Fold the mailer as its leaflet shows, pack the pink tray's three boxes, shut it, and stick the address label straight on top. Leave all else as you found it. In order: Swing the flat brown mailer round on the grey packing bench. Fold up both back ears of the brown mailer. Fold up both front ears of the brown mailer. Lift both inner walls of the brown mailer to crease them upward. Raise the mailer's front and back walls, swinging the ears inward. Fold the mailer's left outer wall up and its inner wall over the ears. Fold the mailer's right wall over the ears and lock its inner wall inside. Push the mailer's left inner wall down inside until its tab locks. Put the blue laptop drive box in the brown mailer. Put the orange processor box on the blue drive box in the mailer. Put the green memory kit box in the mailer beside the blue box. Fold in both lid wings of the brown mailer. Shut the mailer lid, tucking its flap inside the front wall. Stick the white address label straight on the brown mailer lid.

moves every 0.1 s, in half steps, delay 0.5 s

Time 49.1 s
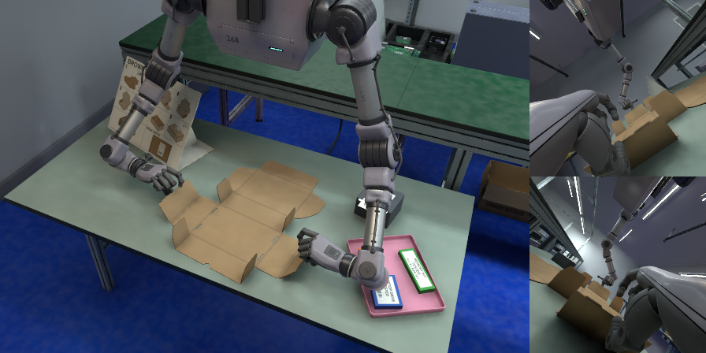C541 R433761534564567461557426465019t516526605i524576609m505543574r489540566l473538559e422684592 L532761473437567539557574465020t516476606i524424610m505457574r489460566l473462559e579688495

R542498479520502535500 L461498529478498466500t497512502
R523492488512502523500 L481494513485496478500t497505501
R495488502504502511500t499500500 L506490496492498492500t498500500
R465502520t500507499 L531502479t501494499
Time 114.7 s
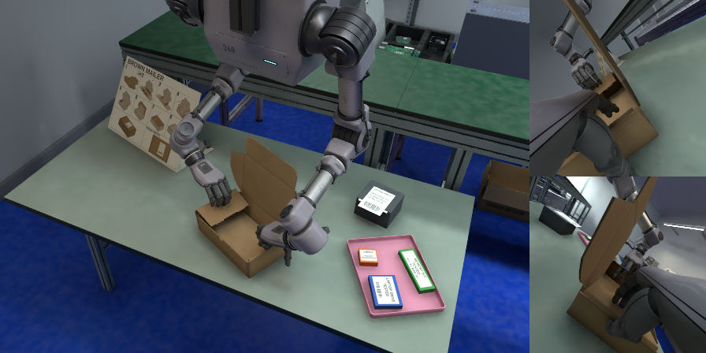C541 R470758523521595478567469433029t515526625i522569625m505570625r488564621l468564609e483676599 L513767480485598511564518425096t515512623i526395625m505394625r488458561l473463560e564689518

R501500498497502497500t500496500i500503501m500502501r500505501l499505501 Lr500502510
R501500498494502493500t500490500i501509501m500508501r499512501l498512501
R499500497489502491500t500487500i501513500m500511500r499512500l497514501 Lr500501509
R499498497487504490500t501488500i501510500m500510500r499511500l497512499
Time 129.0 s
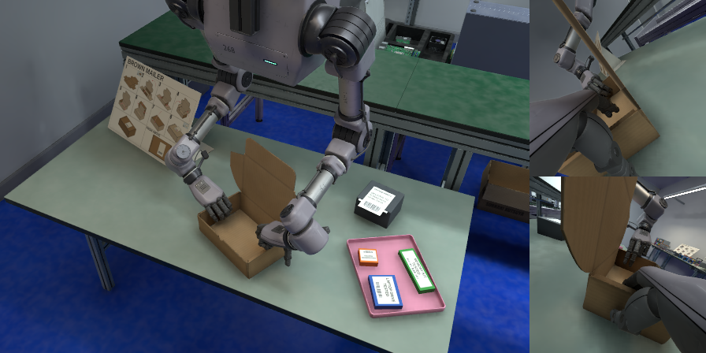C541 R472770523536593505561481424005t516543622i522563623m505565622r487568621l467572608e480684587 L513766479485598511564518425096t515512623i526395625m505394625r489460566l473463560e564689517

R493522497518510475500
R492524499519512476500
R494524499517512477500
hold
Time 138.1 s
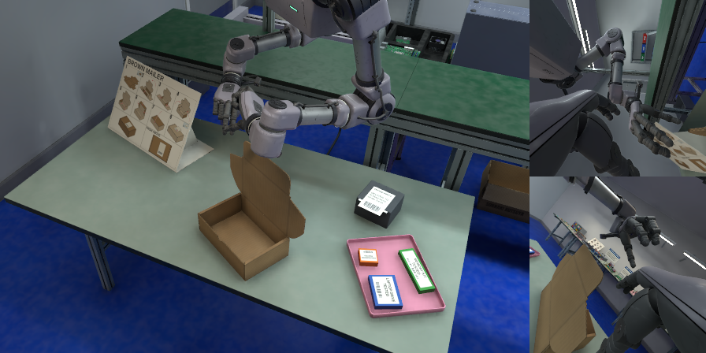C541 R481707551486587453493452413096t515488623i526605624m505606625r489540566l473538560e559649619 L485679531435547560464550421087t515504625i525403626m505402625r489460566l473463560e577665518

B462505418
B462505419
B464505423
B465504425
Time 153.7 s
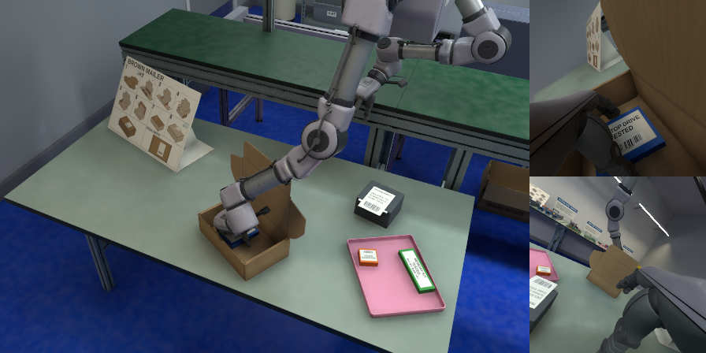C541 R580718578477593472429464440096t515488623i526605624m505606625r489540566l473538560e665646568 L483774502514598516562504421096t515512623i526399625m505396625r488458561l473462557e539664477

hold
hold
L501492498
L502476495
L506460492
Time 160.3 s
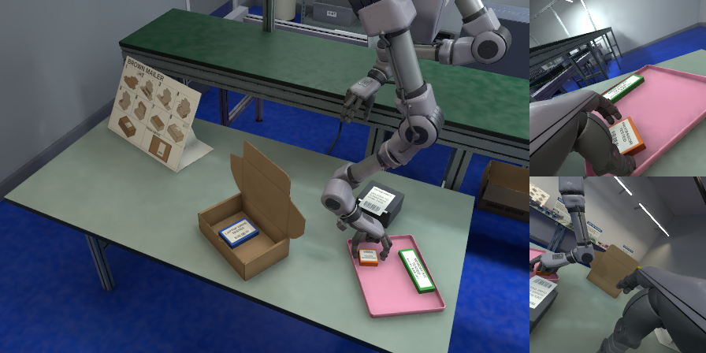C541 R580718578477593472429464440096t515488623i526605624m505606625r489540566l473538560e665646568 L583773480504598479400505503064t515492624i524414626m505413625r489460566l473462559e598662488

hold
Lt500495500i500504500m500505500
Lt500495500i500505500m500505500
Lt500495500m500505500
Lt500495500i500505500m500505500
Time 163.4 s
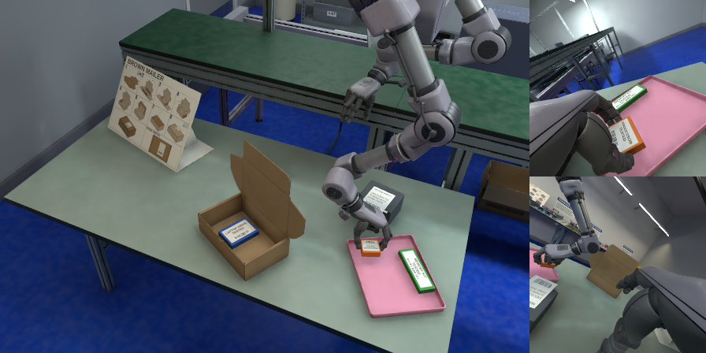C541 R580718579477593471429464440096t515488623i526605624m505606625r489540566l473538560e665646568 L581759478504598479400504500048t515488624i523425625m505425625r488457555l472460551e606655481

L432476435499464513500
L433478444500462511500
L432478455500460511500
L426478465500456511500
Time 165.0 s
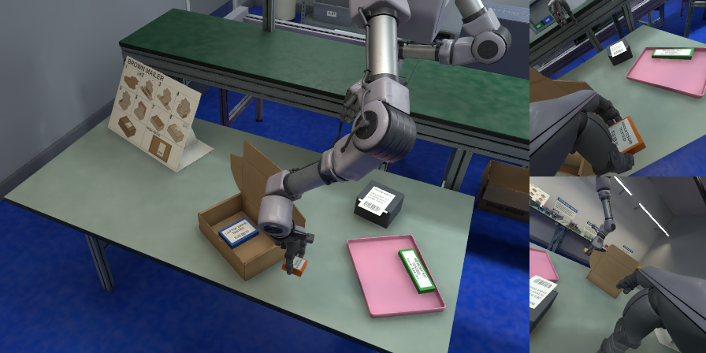C541 R580718578476593472429464440096t515488623i526605624m505606625r489540566l473538560e665646568 L520743448503597477471479407048t515488624i523425625m505425625r488457555l472460550e556626428

L436502555512462499500
L444504563512464499500
L444506572513464499500
L442508577514464498500
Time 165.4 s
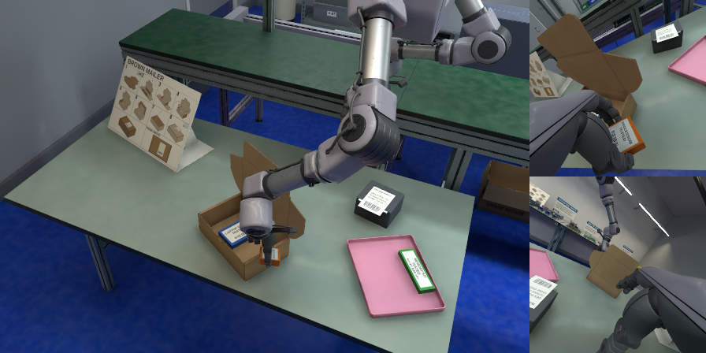C541 R580718579477593472429464440096t515488623i526605624m505606625r489540566l473538560e665646568 L503743457509599487507486401048t515488624i523425625m505425625r488457555l472460550e551632432

L443510580514466498500
L447512581514468498500
L454514574512472499500
L466516562509478500500
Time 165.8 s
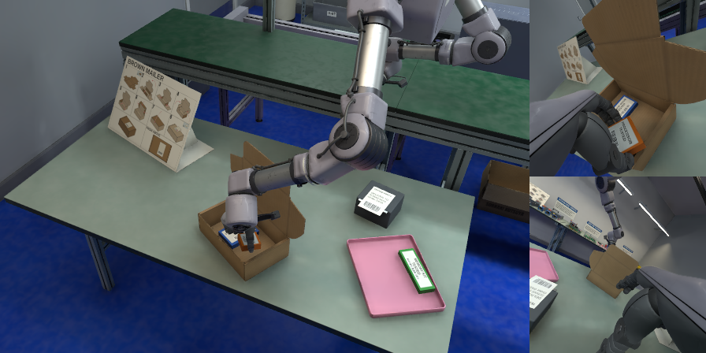C541 R580718578477593472429464440096t515488623i526605624m505606625r489540566l473538560e665646568 L490744472512599500535495406048t515488624i523425625m505425625r488457555l472460550e549641439

L484518546507486499500
L514522539
L535528535502498501500
L534538526
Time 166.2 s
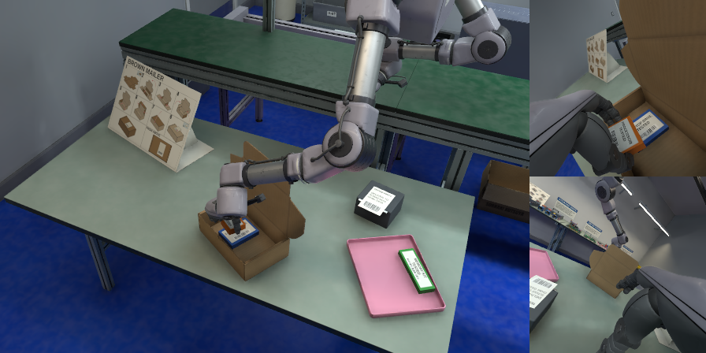C541 R580718579477593472429464439096t515488623i526605624m505606625r489540566l473538560e665646568 L478746489514598513556503417048t515488624i523425625m505425625r488457555l472460550e548652451

L520548513
L508554508
L505556504
L504548502
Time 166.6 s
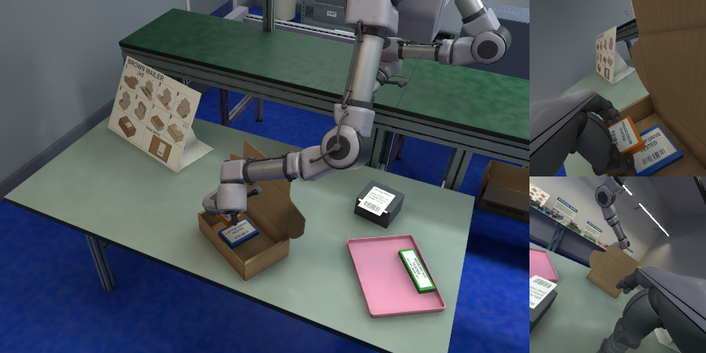C541 R580718579477593472429464439096t515488623i526605624m505606625r489540566l473538560e665646568 L480751499513598518562506421048t515488624i523425625m505425625r488457555l472460550e551658458

L502540501
L500528500
L498516499
L500506500
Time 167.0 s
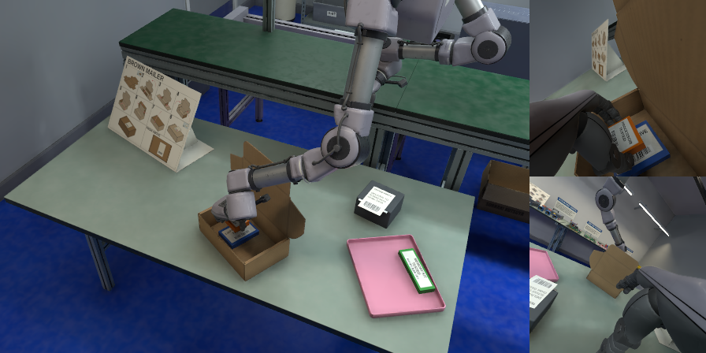C541 R580718579477593472429464439096t515488623i526605624m505606625r489540566l473538560e665646568 L483763501513598518562506421048t515488624i523425625m505425625r488457555l472460550e548662467

L502504501
hold
hold
Lt499492500i500504500m500504499
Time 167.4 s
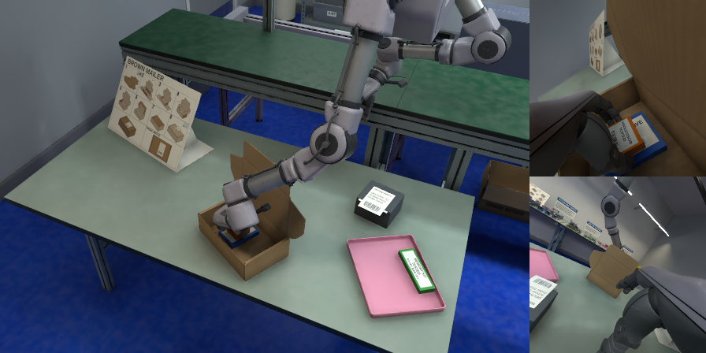C541 R580718579476593472429464440096t515488623i526605624m505606625r489540566l473538560e665646568 L483769501513598518562506421048t516488624i523425625m505425625r488457555l472460550e543664472

L503504499t499500500i500501500m500501500
Lt500501500i500499500m500499500
hold
Lt499501500i500499500m500499500
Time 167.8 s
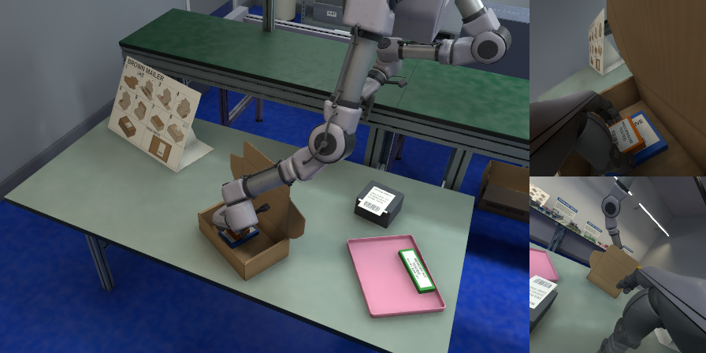C541 R580718578477593472429464440096t515488623i526605624m505606625r489540566l473538560e665646568 L483769501513598517562505421048t516488624i523424625m505425625r488457555l472460550e543664472

Lt499502500i500499500m500499500
Lt499506500i500495500m500495500r500500501
Lt498510500i501489499m500488499r500502505l500501504
Lt497514500i501488500m500486500r500502507l501502506
L507504499500500500500t497515500i501492500m500491500r500502508l501502506
Lt498508500m500497500l500501505
Lt500498500r500500504
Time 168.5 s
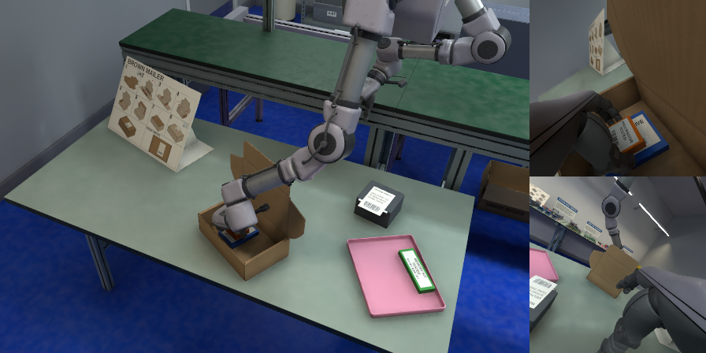C541 R580718579476593472429464440096t515488623i526605624m505606625r489540566l473538560e665646568 L482769501513598517562506421052t517489624i523422626m505422625r488457555l472460550e543664472

Lt500493500r500500502l500500502
hold
hold
Lt500499500
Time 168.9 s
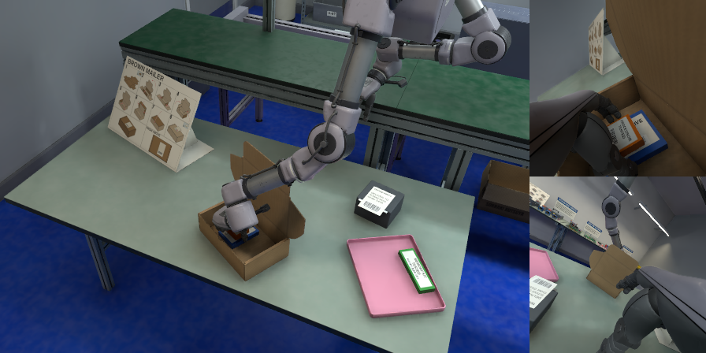C541 R580718578477593472429464440096t515488623i526605624m505606625r489540566l473538560e665646568 L483770501513598517562505421078t515503624i524410625m505409625r489460563l473462556e543664473

L501492498l500500501
L502474495
L504458491
L506446485
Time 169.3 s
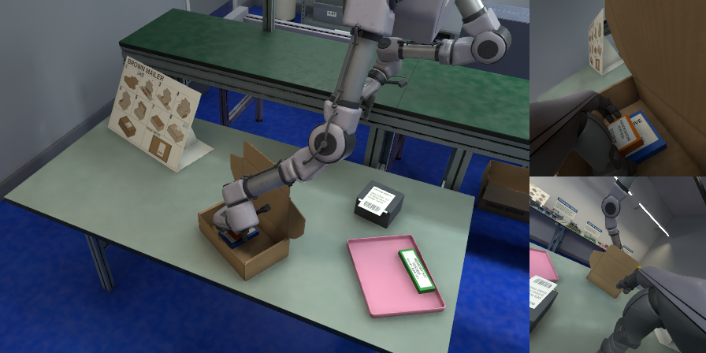C541 R580718579477593472429464440096t515488623i526605624m505606625r489540566l473538560e665646568 L483770501513598517562506421072t515497624i524410625m505410625r489460566l473462559e543664472

L502438481
L493436475
L497446468500502500500
L510464456496508500500
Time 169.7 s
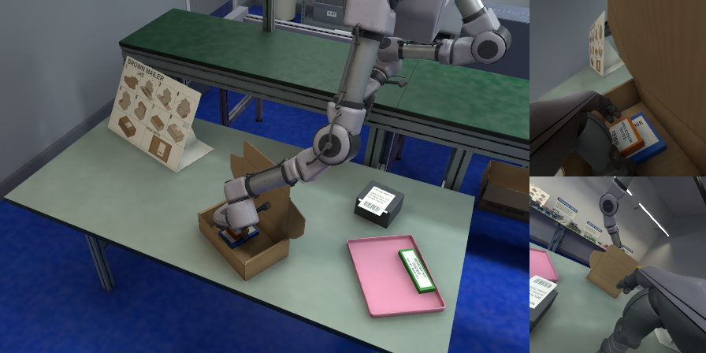C541 R580718579477593472429464440096t515488623i526605624m505606625r489540566l473538560e665646568 L484765500513598517562506421072t515497624i524410625m505410625r489460566l473462560e548662467

L528480442491518500500
L540486428488526501500
L552488416486532502500
L558490412486538502500
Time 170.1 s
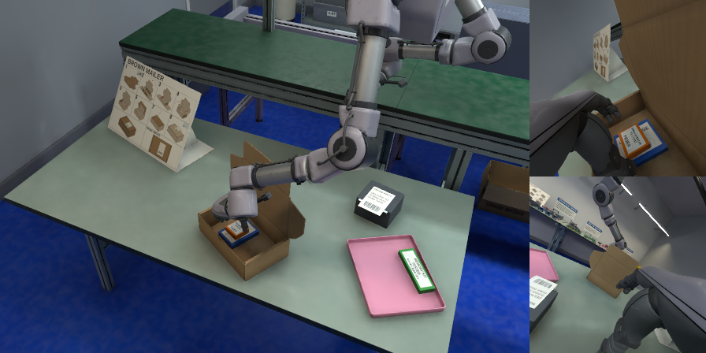C541 R580718579477593471429464440096t515488623i526605624m505606625r489540566l473538560e665646568 L483751494513598517561505421072t515497624i524410625m505410625r489460566l473462560e553656454

L561492415486538502500
L561494420487538501500
L560496433488536497500
L566496439488538497500
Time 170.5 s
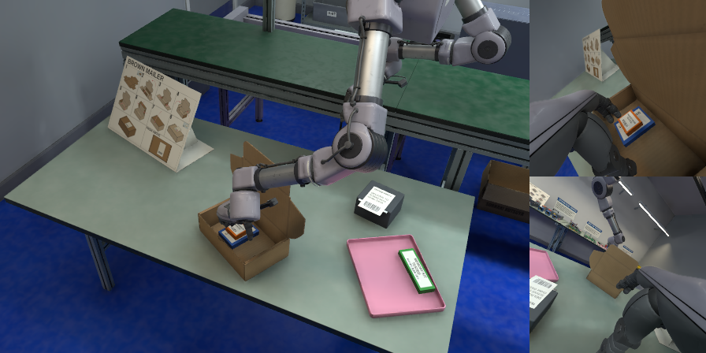C541 R580718578477593471429464440096t515488623i526605624m505606625r489540566l473538560e665646568 L492748479513599505546499411072t515497624i524410625m505410625r489460566l473462560e554646443

L573498447491540496500
L582498453491542496500
L585498461491542496500
L590498465493544497500
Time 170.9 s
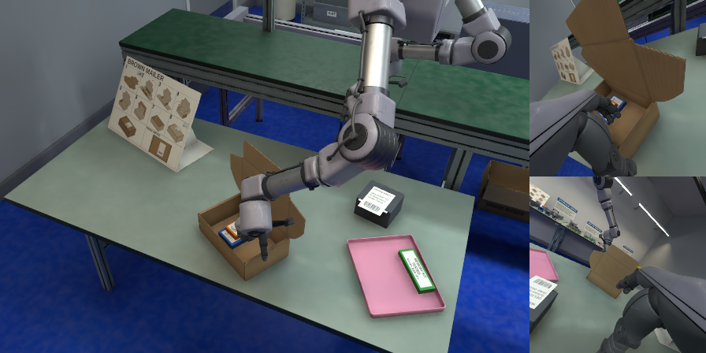C541 R580718579477593471429464440096t515488623i526605624m505606625r489540566l473538560e665646568 L505746461512599492519489402072t515497624i524410625m505410625r489460566l473462560e554635434

L587498471495542498500
L585500476496540498500
L585502481499538497500
L589502487501538494500
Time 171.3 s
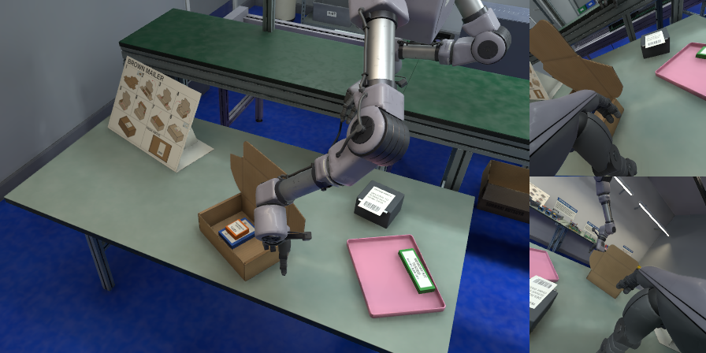C541 R580718579477593471429464440096t515488623i526605624m505606625r489540566l473538560e665646568 L523746450510598481487482402072t515497624i524410625m505410625r489460566l473462560e558629430

L591504492501538492500
L596508496501540492500
L595510502501538492500
L596510510502536490500
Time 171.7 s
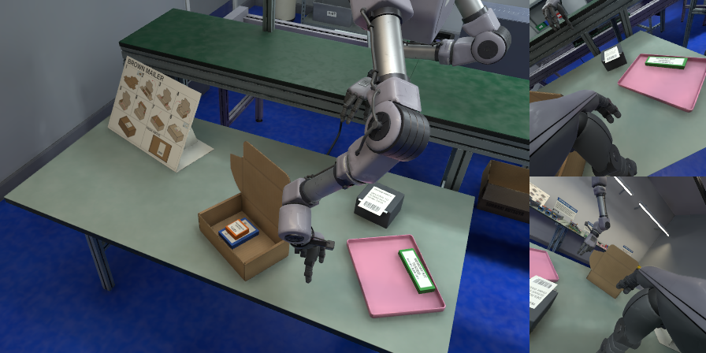C541 R580718579477593472429464440096t515488623i526605624m505606625r489540566l473538560e665646568 L541745444504597476458480412072t515497624i524410625m505410625r489460566l473462560e566625428

L590512518500534489500
L588512523500534489500
L582514532501530492500
L583516541502528490500
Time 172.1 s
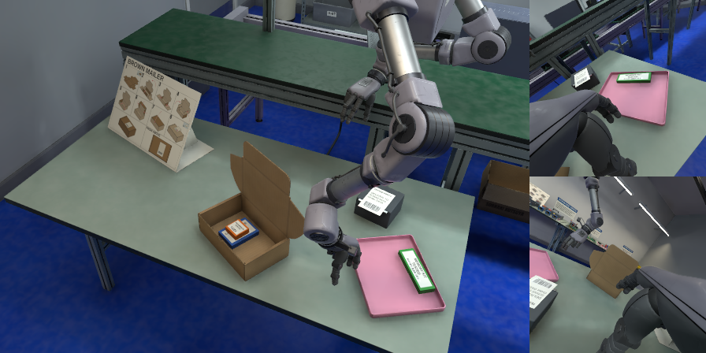C541 R580718578477593472429464439096t515488623i526605624m505606625r489540566l473538560e665646568 L559747443503597476435484426072t515497624i524410625m505410625r489460566l473462560e576625429

L582518547502528490500
L584520552503528488500
L586522553505526489500
L580522551505522489500
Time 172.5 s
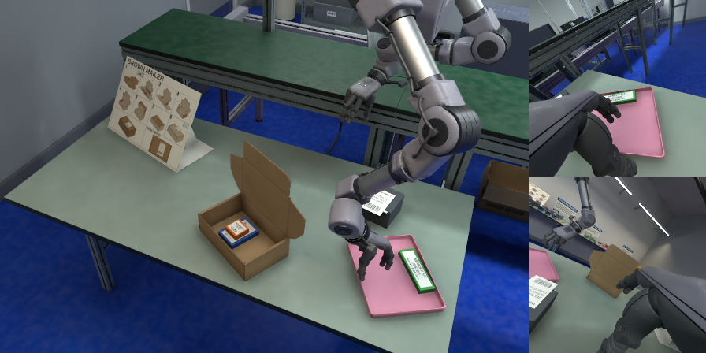C541 R580718578477593472429464439096t515488623i526605624m505606625r489540566l473538560e665646568 L582750448504597477415491447072t515497624i524410625m505410625r489460566l473462560e597632441

L574520546505520489500
L560518542504516491500
L544512528502512495500
L519506513501506498500
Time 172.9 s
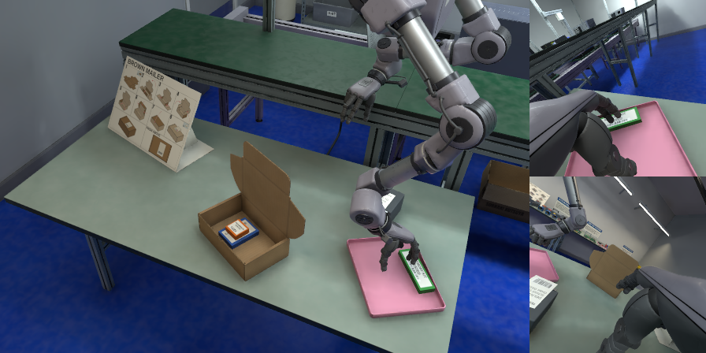C541 R580718579477593472429464439096t515488623i526605624m505606625r489540566l473538560e665646568 L600754459507598479406499466072t515497624i524410625m505410625r489460566l473462560e612638459

hold
hold
hold
L495516491500500504500
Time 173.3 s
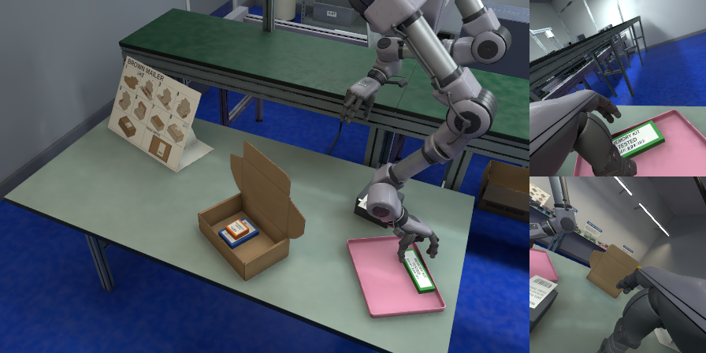C541 R580718579477593472429464439096t515488623i526605624m505606625r489540566l473538560e665646568 L614758468511598481403506478072t515497624i524410625m505410625r489460566l473462560e618642472

L491532485499500508500
L489538486499502508500
L491538490499502508500
L494532493
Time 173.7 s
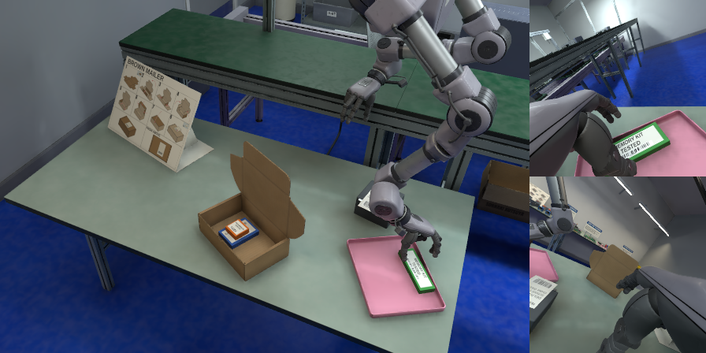C541 R580718579477593472429464440096t515488623i526605624m505606625r489540566l473538560e665646568 L614758468511598481402507479072t515497624i524410625m505410625r489460566l473462560e619642473

L499522497
L501516498
L500510500
L494504499
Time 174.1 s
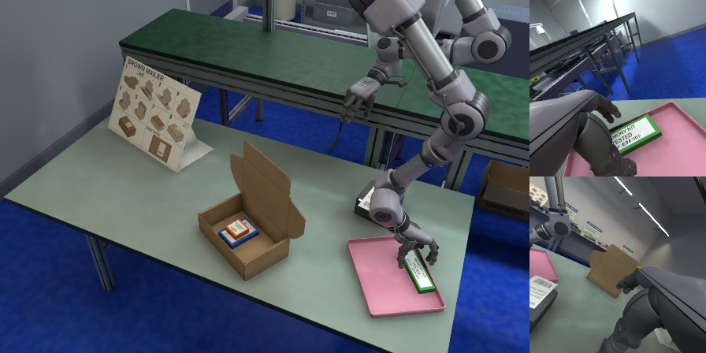C541 R580718579477593472429464439096t515488623i526605624m505606625r489540566l473538560e665646568 L612766465505598480402501480072t515497624i524410625m505410625r489460566l473462560e615646474

L490502498
L486502496m500501500
L482500496
L484500497
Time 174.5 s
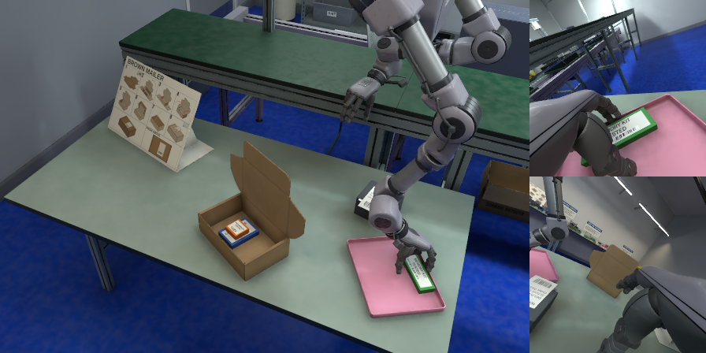C541 R580718579477593472429464440096t515488623i526605624m505606625r489540566l473538560e665646568 L612770465504598480402500480072t515497624i524410625m505410625r489460566l473462560e612649475

L487500499m500501501
L496494500
L500488500
L506482501
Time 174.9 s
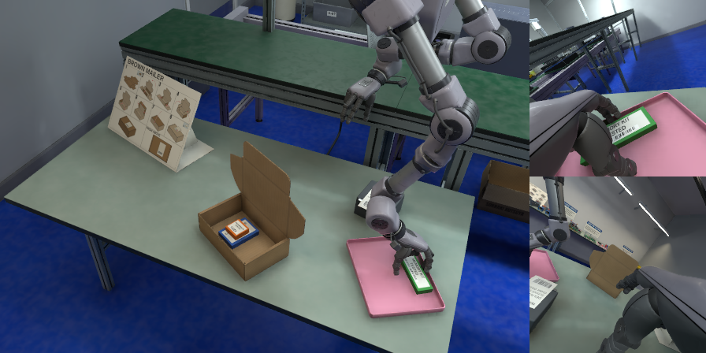C541 R580718579477593472429464440096t515488623i526605624m505606625r489540566l473538560e665646568 L609770464504598480402500480072t515497624i524410625m505410625r489460566l473462560e611649474

L508480501
L504488500m500500499
hold
hold
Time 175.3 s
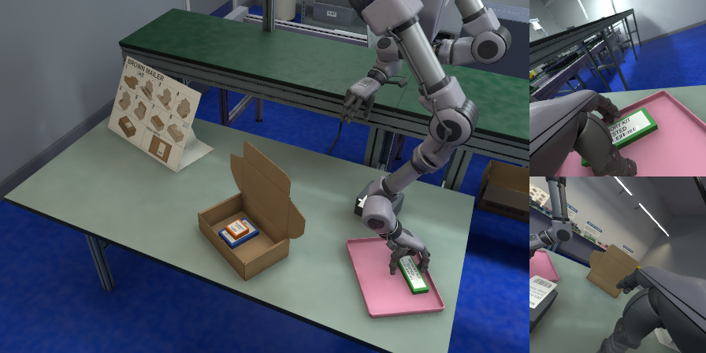C541 R580718579477593472429464440096t515488623i526605624m505606625r489540566l473538560e665646568 L608768464504598480402500480072t515497624i524410625m505410626r489460566l473462560e611649473

hold
L508510512501498494500t500495500i500503500m500504500
L515520522501498487500t500494500i500505500m500505500
L510524517502498490500
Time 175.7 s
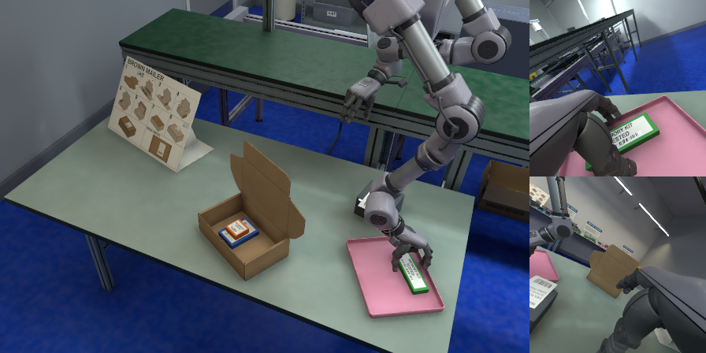C541 R580718579477593472429464440096t515488623i526605624m505606625r489540566l473538560e665646568 L608766464504598480402500480071t515497624i524410625m505411625r489460566l473462560e613646472

L503524503i500501500m500501500
L499522497t500493500i500503500m500503500r500500499l500500499
L499520502t500499500i500501500m500501500r500500501
L502512501t500494500i500503500m500503500r500500499
Lt500503500i500501500m500498501r500500501
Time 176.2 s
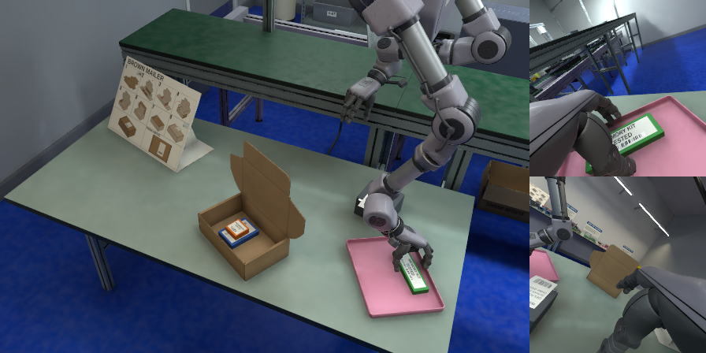C541 R580718579477593472429464439096t515488623i526605624m505606625r489540566l473538560e665646568 L611769467510598481402506479064t515492624i524413625m505414625r489460566l473462560e610651476

Ll500500501
hold
Lt500499500i500502500m500501500
Lt500495500i500505500m500505500
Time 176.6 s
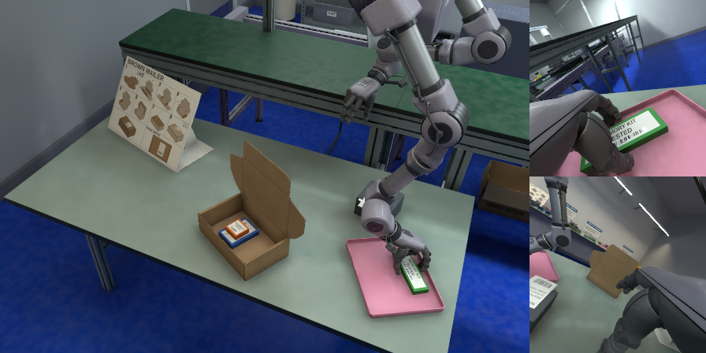C541 R580718579476593472429464440096t515488623i526605624m505606625r489540566l473538560e665646568 L611773467511598481403507479056t515488624i524416625m505418625r489460565l473462559e607653477

hold
Lt500495500i500505500
Lt500496500i500505500m500504500
Lt500496500i500505500m500504500
Lt500496500i500505500m500504500
